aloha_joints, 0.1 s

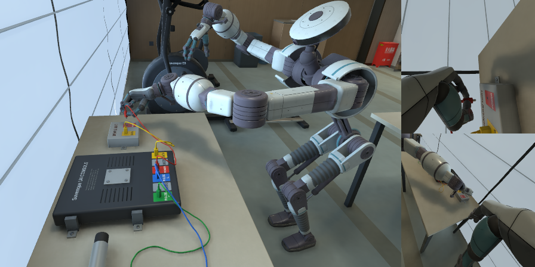R joints 126 82 -57 118 -80 81 -171, 603 -382 289, 0 0 -100, 87 50 0, 119, tips 21 -14 152, 30 130 154, 6 130 154. L joints 126 16 -94 81 22 -64 24, 1006 -58 105, 65 51 -56, -68 72 -14, 0, tips 24 -44 133, 27 -71 136, 9 -56 78. Torso joints 270. Base. Camera 947 1106 635, -22 -85 -48, -97 22 5
[2.198, 0.272, -1.649, 1.406, 0.378, -1.111, 0.414, 0.00, 0.024, -0.044, 0.133, 0.027, -0.071, 0.136, 0.009, -0.056, 0.078, 2.199, 1.433, -0.999, 2.065, -1.395, 1.421, -2.980, 1.00, 0.021, -0.014, 0.152, 0.030, 0.130, 0.154, 0.006, 0.130, 0.154, 0.270, 0.000, 0.000, 0.000]

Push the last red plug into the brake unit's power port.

[2.193, 0.275, -1.650, 1.408, 0.373, -1.101, 0.413, 0.00, 0.027, -0.062, 0.124, 0.031, -0.053, 0.124, 0.009, -0.056, 0.078, 2.199, 1.433, -0.999, 2.065, -1.395, 1.421, -2.980, 1.00, 0.021, -0.014, 0.152, 0.030, 0.130, 0.154, 0.006, 0.130, 0.155, 0.270, 0.000, 0.000, 0.000]
